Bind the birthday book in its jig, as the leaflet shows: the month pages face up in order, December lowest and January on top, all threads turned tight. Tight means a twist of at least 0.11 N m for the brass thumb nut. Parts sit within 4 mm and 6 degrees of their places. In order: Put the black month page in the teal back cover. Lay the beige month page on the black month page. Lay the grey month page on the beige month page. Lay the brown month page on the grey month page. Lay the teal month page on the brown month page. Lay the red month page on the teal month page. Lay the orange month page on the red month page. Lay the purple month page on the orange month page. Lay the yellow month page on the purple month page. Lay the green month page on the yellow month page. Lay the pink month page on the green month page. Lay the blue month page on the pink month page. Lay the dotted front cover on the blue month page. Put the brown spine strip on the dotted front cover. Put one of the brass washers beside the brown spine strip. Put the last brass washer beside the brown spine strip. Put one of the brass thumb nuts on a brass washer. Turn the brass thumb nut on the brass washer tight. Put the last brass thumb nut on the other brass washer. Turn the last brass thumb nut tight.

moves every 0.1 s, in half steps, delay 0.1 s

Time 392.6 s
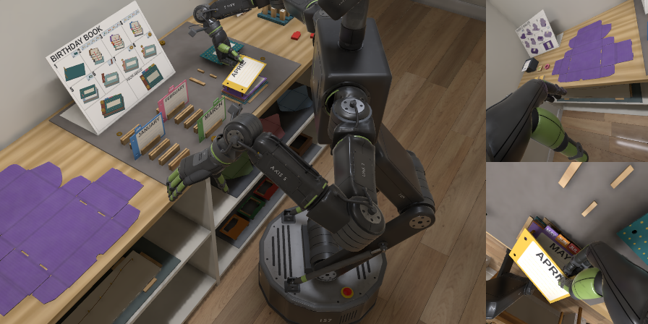C547 R496779638582517445481598502000t517544624i520556626m504551625r488547620l473550609e533722660 L472725439500600500600500497096t515512623i521394624m504394625r487393622l472396602e554709400

hold
hold
hold
R502500501498502499500
R502502501498504499500
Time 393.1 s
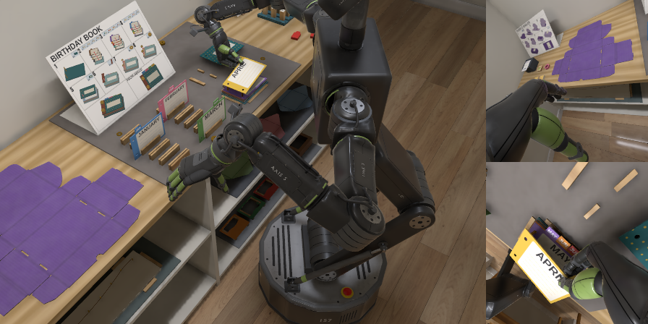C547 R496780638582516445480598499000t516543624i520555626m504551625r488546620l473550609e533722660 L472725439500600500600500497096t515512623i521394624m504394625r487393622l472396602e554709400

R502504501
R502506501
R502508499t493528485m500494497
R502508499501500498500
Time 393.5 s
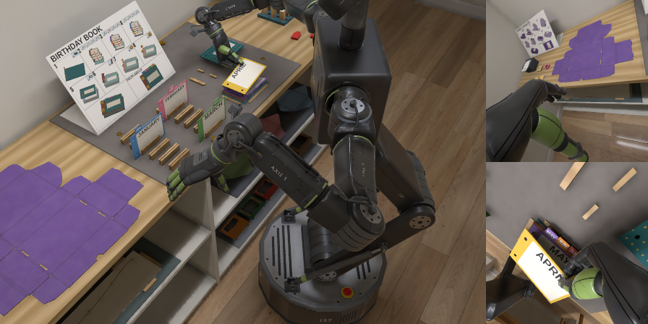C547 R496781638581516443480598498000t516543624i520555626m504551625r488546620l473550609e533723660 L472725439500600500600500497096t515512623i521394624m504394625r487393622l472396602e554709400

R504506499503500497500
R506506500507500496500
R504506499510500495500
R501506498508500494500
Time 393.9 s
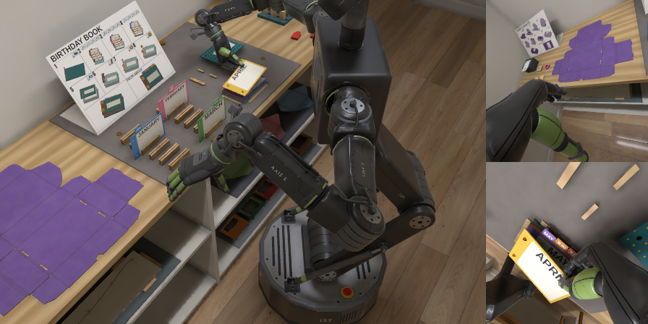C547 R497783638581516444482598502000t516543624i520555626m504551625r488547620l473550609e532724659 L472725439500600500600500497096t515512623i521394624m504394625r487393622l472396602e554709400

hold
hold
Rt493528484
hold
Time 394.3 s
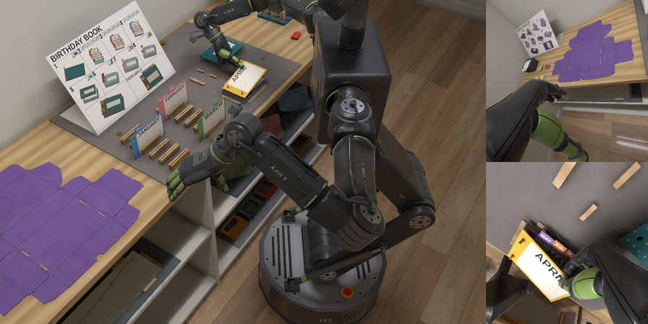C547 R496784638582515444485599505000t516543624i520555626m504551625r488547620l473550609e531724659 L472726439500600500600500497096t515512623i521394624m504394625r487393622l472396602e554709400

hold
hold
R504498501
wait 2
R504498501513500491500t495514494i500489496m500497499r501497498
R502498501526500483500t501500500i500499500m500499500r500499500
R502496501529500486500t500498500i500503500m500502500r500502500l500502500
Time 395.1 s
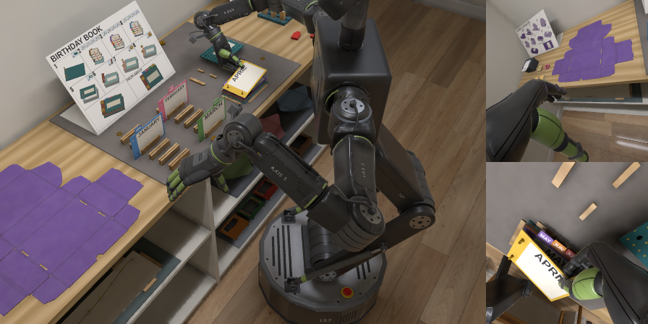C547 R497784638582515445487599508000t516543624i520555626m504552625r488548620l473550609e531724659 L472726439500600500600500497096t515512623i521394624m504394625r487393622l472396602e554709400

R502496501527500493500t500497500i500505500m500504500r500504500l500505500
R504492501522500502500t498493500i500509500m500512501r499510500l499513501
R506492502521500508500t498492500i501506500m500509500r500510500l500512500
R512494510515500513500i501503500r500510500
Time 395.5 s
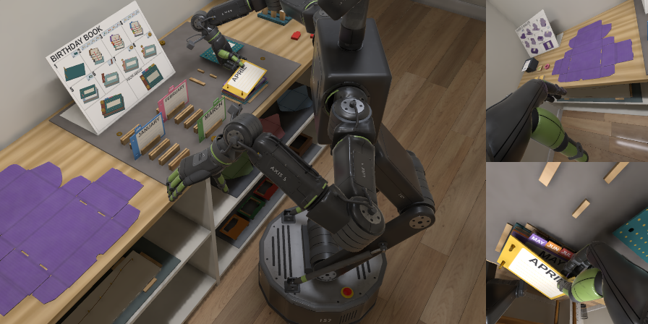C547 R497783638582523448492595529009t516536624i520561626m503559626r487556621l472558610e531721659 L472726439500600500600500497096t515512623i521394624m504394625r487393622l472396602e554709400

R519496520513500514500t500497500m500501499r501505500
R524496526511500512500
R526496526507500510500r500500501l500501500
R528496531504500507500
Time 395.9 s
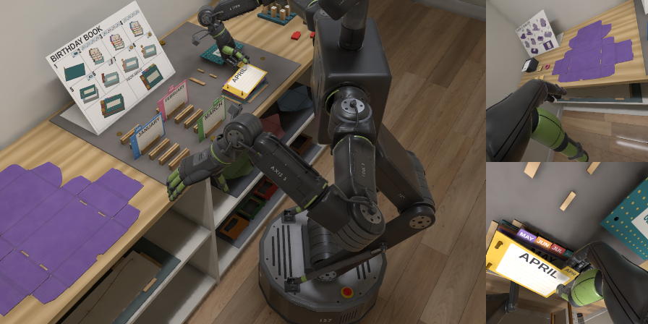C547 R501783642580535451483591538016t515531624i521562626m503562625r488563621l473564609e539718663 L472725439500600500600500497096t515512623i521394624m504394625r487393622l472396602e554709400

R527494535502500507500
R521482529504498516500
R513466520506494529500
R503452505509492540500
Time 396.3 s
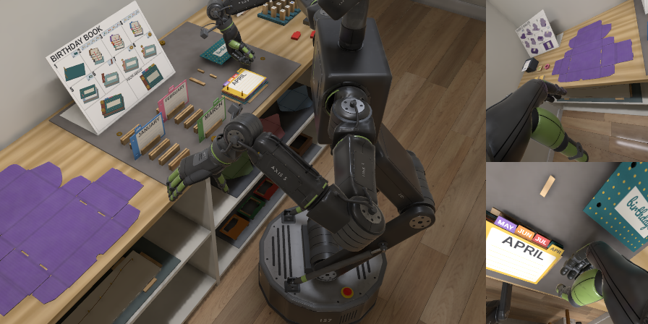C547 R505781649576545453473588540016t515531624i521562626m503562625r487563622l473564609e550715667 L472725440500600500600500497096t515512623i521394624m504394625r487393622l472396602e554709400

R490442485512492545500
R476440445515494542500
R464442410516496538500
R457446390518498532500
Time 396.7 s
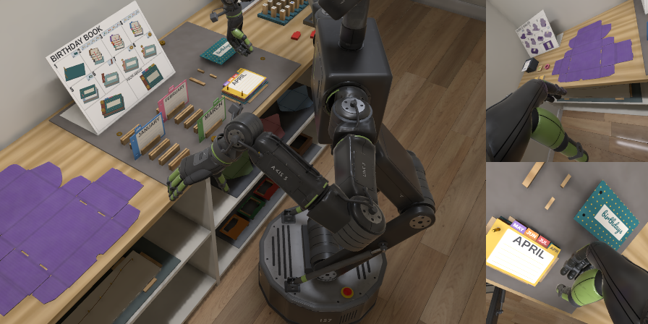C547 R501770642560571463446570546016t515531624i521562626m503562625r487563622l473564609e559712668 L472725440500600500600500497096t515512623i521394624m504394625r487393622l472396602e554709400

R456448385518500530500
R457448383518500530500e429488488 Le500500500
R457450383518498530500e410482480
R458460379520498531500e391484468
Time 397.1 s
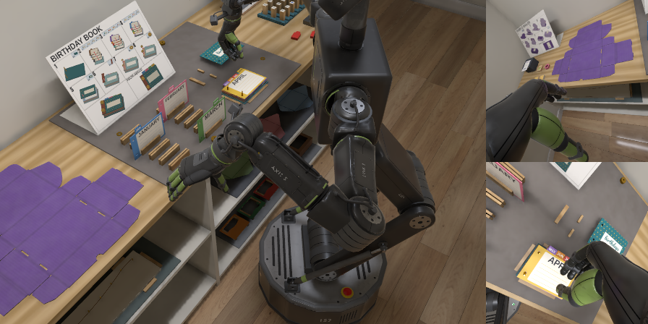C547 R491760618541588475431548554016t515531624i521562626m503562625r487563622l473564609e545710665 L472726439500600500600500497096t515512623i521394624m504394625r487393622l472396602e554709400

R463476377521500535500e379486452
R467498376522500540500e371486433
R473518378523498542500e364484408
R479532379525498543500e359474376
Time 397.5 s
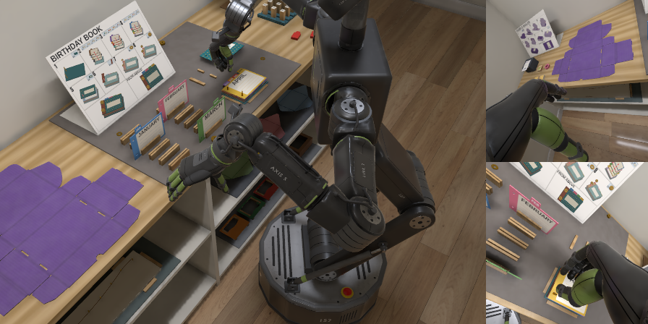C547 R482757592515598492421517559016t515532624i521562626m503562625r487563622l473564609e516706651 L472726439500600500600500497096t515512623i521394624m504394625r487393622l472396602e554709400

R482536391526500541500e371478363
R490524435515500527500e425494405
R500508479
hold
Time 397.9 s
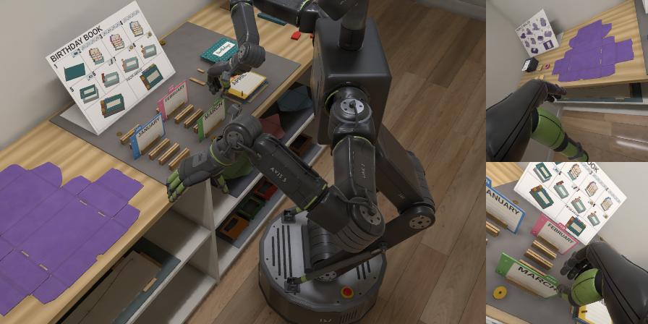C547 R478763573491599507420489558016t515532624i521562626m503562625r487563622l473564609e499704631 L471726438500600500600500497096t515512623i521394624m504394625r487393622l472396602e554709400

R505498506
R501500502
R500514500e497494495
R501528502e497488495
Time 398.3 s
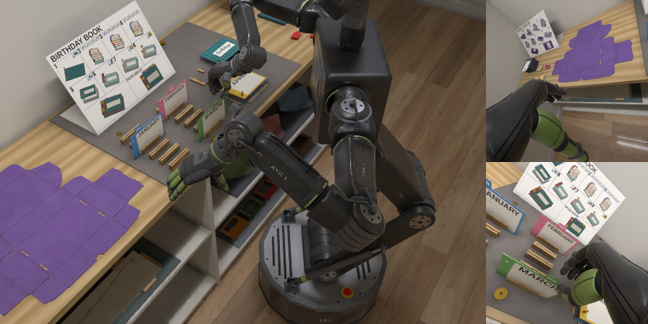C547 R478764574492599506420490559016t515532624i521562626m503562625r487563622l473564609e499703631 L472725439500600500600500497096t515512623i521394624m504394625r487393622l472396602e554708400

R503532505e496486491
R503532505e495490490
R503532503e493502488
R503532503
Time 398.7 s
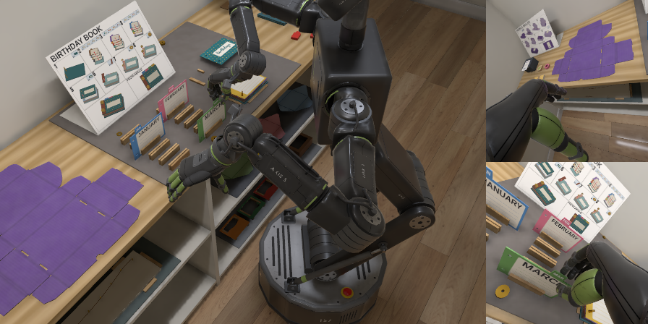C547 R478771574491599506420490559016t515532624i521562626m503562625r487563622l473564609e498702628 L472725439500600500600500497096t515512623i521394624m504394625r487393622l472396602e554709400

R502518501
R502504501
hold
hold
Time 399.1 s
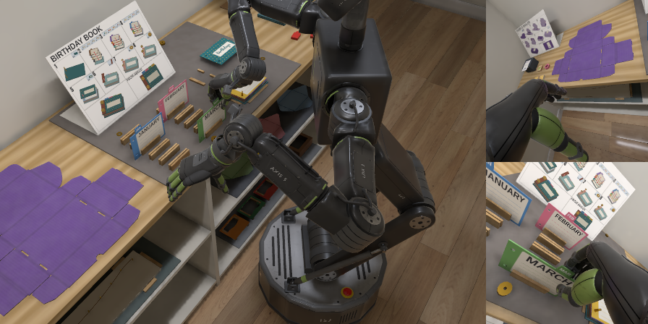C547 R478775574492599506420490559016t515532624i521562626m503562625r487563622l473564609e498703628 L472726439500600500600500497096t515512623i521394624m504394625r487393622l472396602e554709400

hold
R501498502
R501498504
hold
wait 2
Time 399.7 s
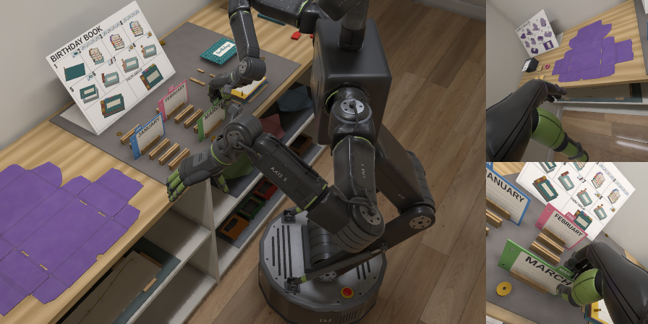C547 R478775575492599506420490559016t515532624i521562626m503562625r487563622l473564609e498703628 L472726439500600500600500497096t515512623i521394624m504394625r487393622l472396602e554709400

Rt500505500i500494500m501495500r500494500l500495500
hold
Rt500505500i500494500r500494500l500495500
Rt500505500i500494500m500495500r500494500l500495500
Rt500504500i500494500m500495500r500494500l500495500
